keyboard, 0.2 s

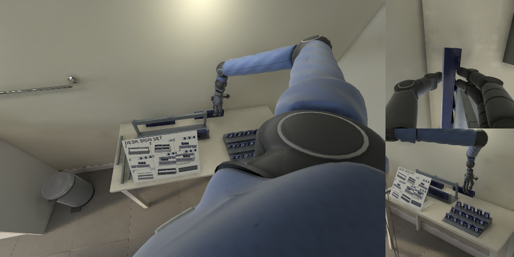R 177 849 828, -1 100 1, 12 1 -99, 27, tips 0 -25 176, 15 25 178, -15 24 178. Base. Head -41 52. Camera 954, 0 79 61, 100 0 0

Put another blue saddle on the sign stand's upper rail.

> a18 r45 s4 x15 thumb 0 7 -5 index 0 -5 -3 middle 0 -6 -3
